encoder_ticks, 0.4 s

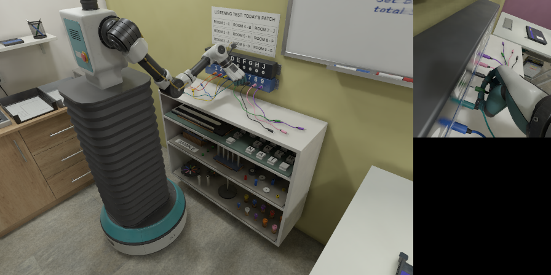R joints 30 2 81 -31 -92 93, 565 -343 955, 36 7 -93, -4 -99 -9, 1, tips 19 35 106, 19 55 108, 7 46 63, -10 43 56, -22 42 50. Torso joints 413. Base. Camera -526 -1111 1549, 59 56 -58, 67 -74 -3
2388,2074,2972,1701,1006,3107,1,19,35,106,19,55,108,7,46,63,-10,43,56,-22,42,50,413,0,0,2048

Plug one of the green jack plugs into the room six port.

2392,2073,2966,1700,1009,3109,0,21,45,101,20,47,104,7,46,63,-10,44,55,-21,42,50,413,0,0,2048
